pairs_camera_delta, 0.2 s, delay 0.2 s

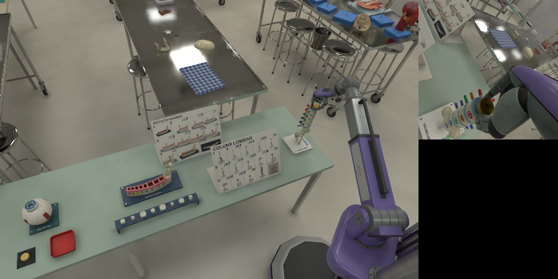R 610 -191 1533, -2 64 77, -81 -46 37, 13, tips 15 24 122, 15 69 123, 6 36 87, -9 31 78, -18 32 70. Base. Camera 1390, 3 -65 -76

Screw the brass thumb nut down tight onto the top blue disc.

position x=+1 y=+0 z=+0 rotation rx=-0.4 ry=+6.9 rz=+9.3 grip=-13 thumb thumb_x=+1 thumb_y=+12 thumb_z=-3 index index_x=+1 index_y=-14 index_z=-3 middle middle_x=+0 middle_y=+0 middle_z=-1 ring ring_x=+0 ring_y=-1 ring_z=-2 little little_x=+0 little_y=+0 little_z=+1 | base forward=+0 left=+0 turn_left=+0.0
